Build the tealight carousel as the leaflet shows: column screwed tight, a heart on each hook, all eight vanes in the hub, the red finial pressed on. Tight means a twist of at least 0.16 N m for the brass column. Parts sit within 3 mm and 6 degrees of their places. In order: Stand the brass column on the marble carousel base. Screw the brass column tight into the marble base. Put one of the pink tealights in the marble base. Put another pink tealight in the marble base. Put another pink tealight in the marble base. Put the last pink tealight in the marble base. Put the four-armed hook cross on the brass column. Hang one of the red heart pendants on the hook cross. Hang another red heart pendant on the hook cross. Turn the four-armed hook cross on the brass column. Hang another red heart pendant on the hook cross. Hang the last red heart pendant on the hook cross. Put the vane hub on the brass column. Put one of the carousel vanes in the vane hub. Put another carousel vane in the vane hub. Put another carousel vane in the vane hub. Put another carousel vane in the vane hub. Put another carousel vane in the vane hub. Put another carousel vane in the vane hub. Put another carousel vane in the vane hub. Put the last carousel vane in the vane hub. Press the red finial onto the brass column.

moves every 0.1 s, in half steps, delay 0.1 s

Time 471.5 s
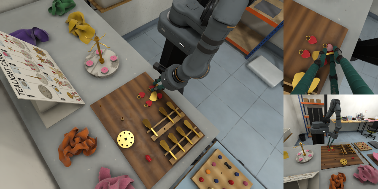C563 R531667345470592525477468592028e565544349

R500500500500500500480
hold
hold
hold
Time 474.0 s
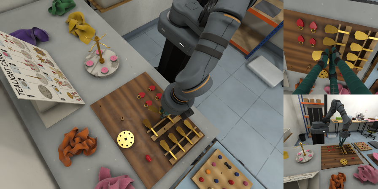C563 R537654303496600504600504495014e561546345

R505514461492550494500e495526488
R501522477495530497500
R499526490496514498500
R499516498
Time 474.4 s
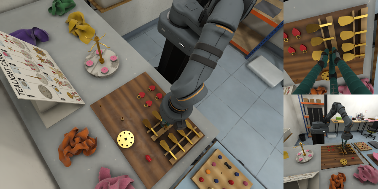C563 R538658296501600500593499463014e559552341

R500506500
hold
hold
hold
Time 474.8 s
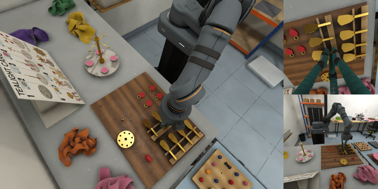C563 R538660295501600499593498462014e559553341

R498500501
R497502500
R497504500
R499508498
R500510500
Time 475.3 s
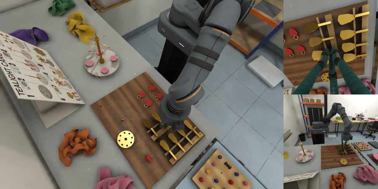C563 R537660295501600499593498463014e559553341

R500510500498500501500
R500508500
R500508500
R500510500
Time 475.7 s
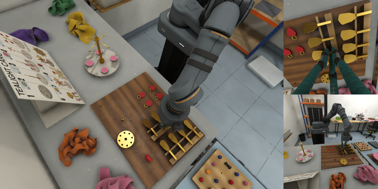C563 R537662295501600498593499462014e559554340

R500510500
R500506500
hold
hold
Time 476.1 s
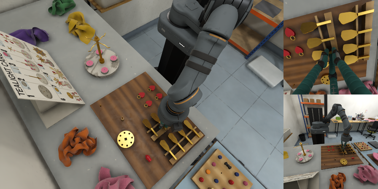C563 R537664295501600498593499462014e558555340

R500500500500500500510
R500500500500500500507
hold
hold
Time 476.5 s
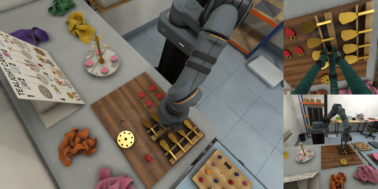C563 R537664295501600498593499462021e558555340

R500498500
R500480500
R500460500500498500525
R500456506500490500500
R496464514501476502500
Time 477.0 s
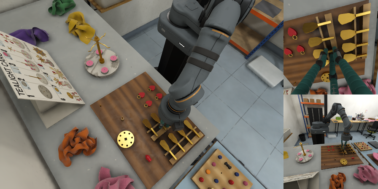C563 R537660295501600498593499463021e559552341

R496474525501452502500
R495480537501430502500
R491488545503418500500
R490496549503416500500
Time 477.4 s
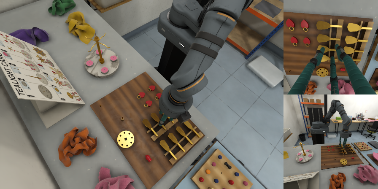C563 R536653301500600498600500497046e560546346

R493500543501428502500
R495500537501440502500
R497500527503456500500
R496500517503472500500
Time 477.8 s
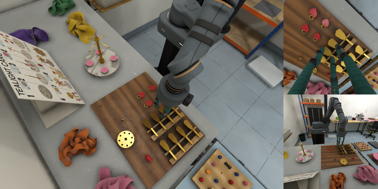C563 R534652311500600499584500554046e558541352

Re505506503
R501500502500498500500
hold
hold
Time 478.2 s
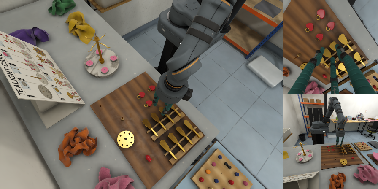C563 R534652312500600500579500562046e559541352

hold
hold
B500496500
B500484500
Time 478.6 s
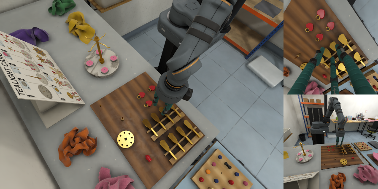C563 R534652313500600500579500562046e559541353

B499468500
B499456500
R497498505 B500449500
B499450500
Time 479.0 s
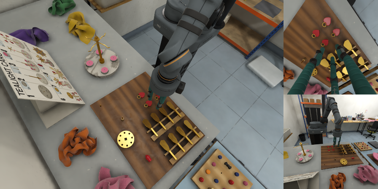C563 R527652322500600500579500562046e551541361

B499458500
B500471500
B500488500
hold
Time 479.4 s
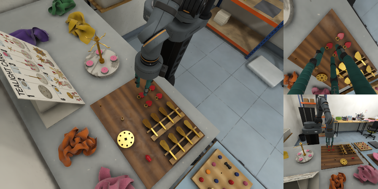C563 R513652337500600499579500561046e538541376

hold
hold
hold
hold
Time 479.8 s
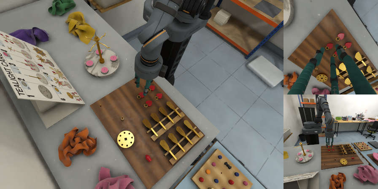C563 R514653336500600500579500562046e539541376

hold
R500516500
R499530498
R499538498
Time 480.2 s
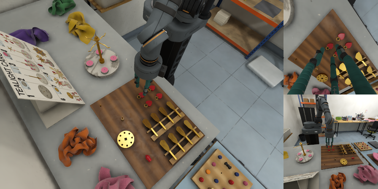C563 R514654336500600500579500562046e538542375

R499538498500498500500
R500532500
R500520500
R500510500
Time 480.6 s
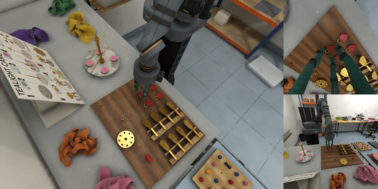C563 R514662336500600500578500562046e536546372

hold
hold
hold
R500514500500504500500
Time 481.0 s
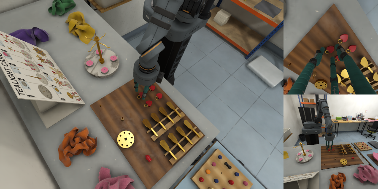C563 R514663336500600500578500562046e536547371

R499528498500506500500
R499530498
R500524500
R500512500
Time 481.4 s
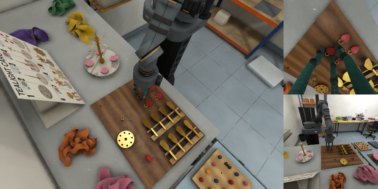C563 R513669336500600500580500560046e535549369

hold
R500500500
R500500500500500500479
hold
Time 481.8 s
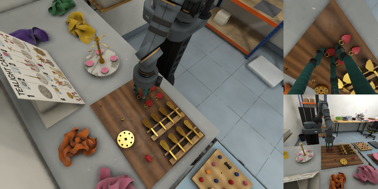C563 R513670336500600500580500560046e534550369

R500500500
hold
hold
hold
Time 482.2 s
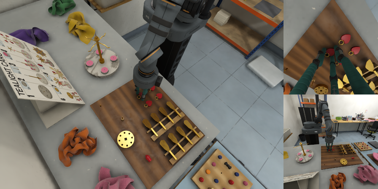C563 R513670336500600500580500560034e534550369

hold
hold
R495482504501504504500
R491464511502510509500
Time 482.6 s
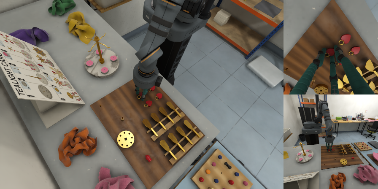C563 R513669336500600500580500560034e534550369

R477448528507524517500
R460436543511538530500
R450424552512546540500
R445418556510550545500
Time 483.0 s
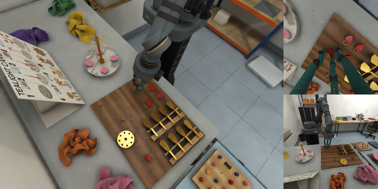C563 R507657343484598506590512541034e540544375

R442414559507552550500e549484534
R442416559504550553500
R445414559498546555500
R445416556495544555500e527480522
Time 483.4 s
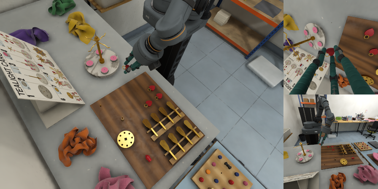C563 R494638355455587520589545507034e550539383

R450422552494538551500e516482512
R456434544493532543500e509488508
R467448535492524536500e505492503
R476466527494518527500
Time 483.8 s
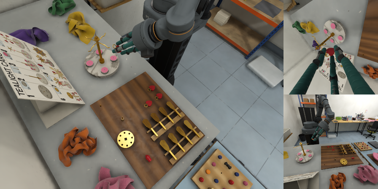C563 R484622366434569529567572481034e554535387

R483488520497512518500
R489506515
R495508507500500503500
hold
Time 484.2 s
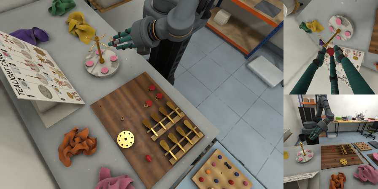C563 R481620370429562533557578475034e554535387

hold
R500500500
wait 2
R500522503497504503500
R500546506494508502500
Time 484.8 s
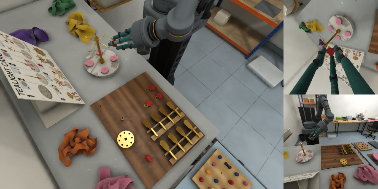C563 R481620370429562532557578475034e554535387

R498556507494508502500e482516473
R498556510493508501500
R492542509
R486526512497502500500
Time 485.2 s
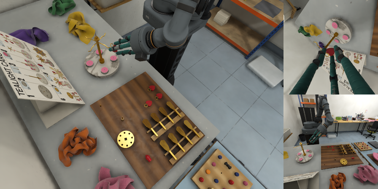C563 R481631372429562534553578468034e550540381

R482518510
R484516509
R487514506
R491512505
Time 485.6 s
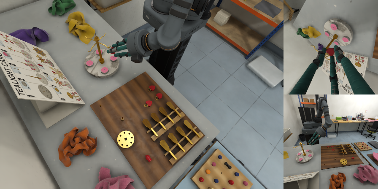C563 R477636374430562534553578467034e547542380

R494506502
R498502501500500500512
R500500500
hold
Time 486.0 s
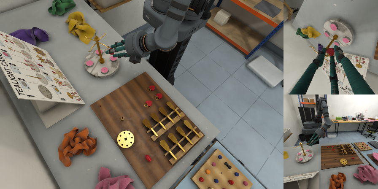C563 R476638375430562534553578467037e545543379

hold
hold
hold
hold
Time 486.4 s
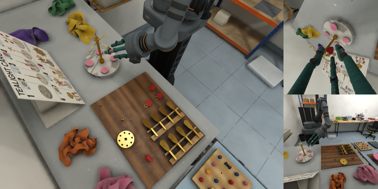C563 R476638374430562534553578467046e545543379

hold
R515488492
R531476486500498497500
R545478476504492486500
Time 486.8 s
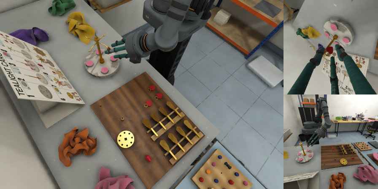C563 R477637374430562534553578467046e547542379

R557488471509484474500
R568506462513470460500
R581522456515458447500
R584540453514452443500
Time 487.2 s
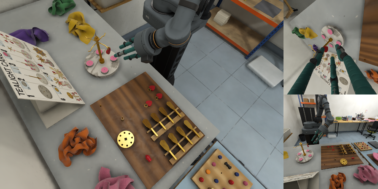C563 R489634367438573529571568480046e552536383

R583554451509448441500
R581560453505444442500
R581558453499442445500
R580556454494442447500
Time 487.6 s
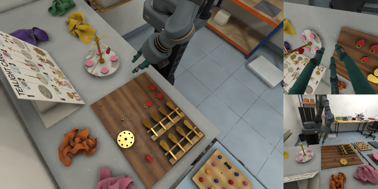C563 R510646356468594515593528523046e550534383

R574554457490444453500
R561550463488454462500
R544546475489466472500
R525540486493480483500
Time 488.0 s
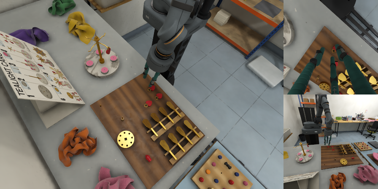C563 R524656348492600504584504554046e545535379

R509530495e488520484
R502516499497498497500
hold
hold
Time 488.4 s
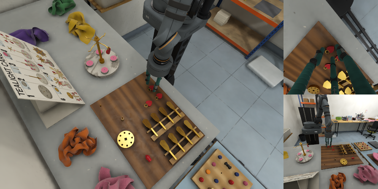C563 R527663346500600500579500562046e542539375

hold
hold
hold
R500514500
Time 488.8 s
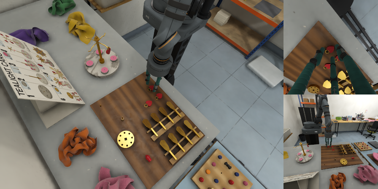C563 R527663346500600500579500562046e541538375

R499528498
R499530498
R500526500
R501514502
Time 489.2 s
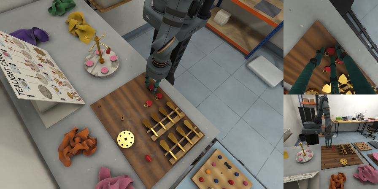C563 R527669346500600500579500562046e540541372

hold
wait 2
R500500500500500500480
hold
hold
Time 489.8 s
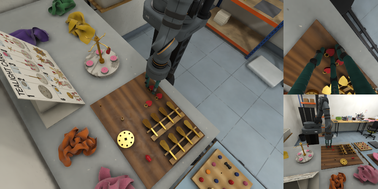C563 R527670347500600500579500561045e539542371

hold
hold
hold
hold
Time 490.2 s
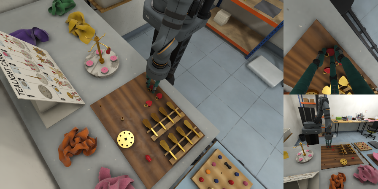C563 R527670347500600500579500561034e539542371

R500500500500500500490
hold
hold
hold
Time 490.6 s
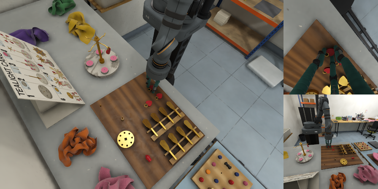C563 R527670347500600500579500561033e539542371

hold
R493484504499508498500
R485468510499520496500
R470460526499544490500
R454460538498566486500
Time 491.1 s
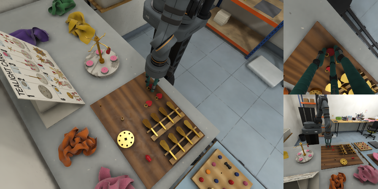C563 R526666348501600499583499556033e539540374

R442456546498582480500
R437452553501590477500
R437452553504590475500
R437452553509590474500
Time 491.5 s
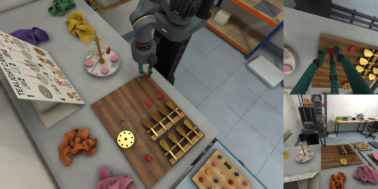C563 R512655359515599493598485491033e526533389

R434452552513590473500
R434452552516590470500
R434452552518588469500
R434450552520586469500
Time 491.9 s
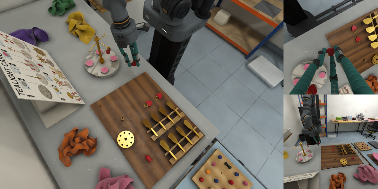C563 R499645369527595488571472436033e517531396

R434450552526586466500
R434452552528584465500
R434452552529580464500
R436450554532580461500
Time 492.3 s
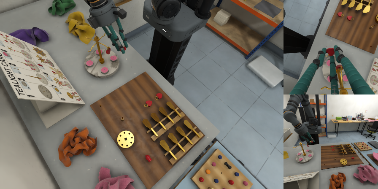C563 R485634380540590482509476403033e502531403

R434452552537578460500
R432456549539576460500
R426462543542574457500
R421470537544574456500
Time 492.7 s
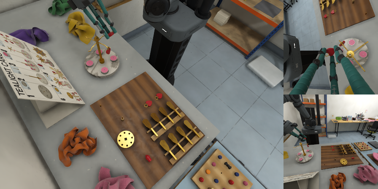C563 R468621393554581476443514419033e479537413

R414480530547572456500
R411488523550568456500
R411494514548562458500
R417500509545556460500
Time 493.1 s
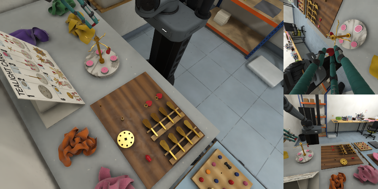C563 R449617399565570472424558469033e456550421

R430504505538546467500
R447506504529534475500
R470512499519520486500
R488518495510510494500
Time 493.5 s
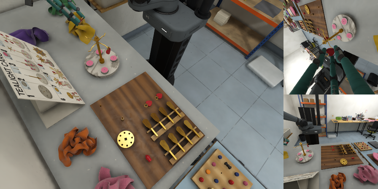C563 R437617400571563469435576506033e443560427

R496514493505504496500
hold
hold
hold
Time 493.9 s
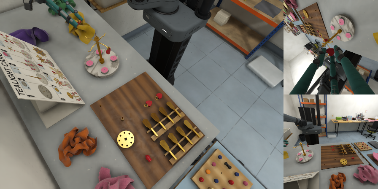C563 R435620399572562468439578513033e440564428

hold
hold
hold
R500524494e496506498
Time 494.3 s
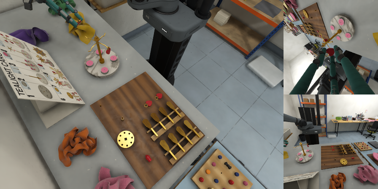C563 R435620399572562468438578513033e440564428

R501548489503500500500e495516488
R500560484504502499500
R500558484
R508544485
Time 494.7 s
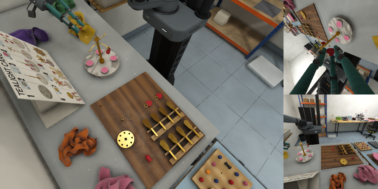C563 R435630397573561469440579514033e439570424

R514530488
R518520490
R518516490
R513514494
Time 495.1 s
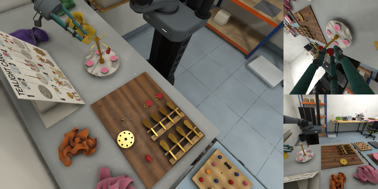C563 R439637394572562469439578514033e441570421

R510512496
R506506498
R502502499500500500513
hold
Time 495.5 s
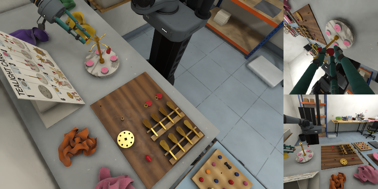C563 R440639393572562469439578514033e442570420

hold
hold
hold
hold
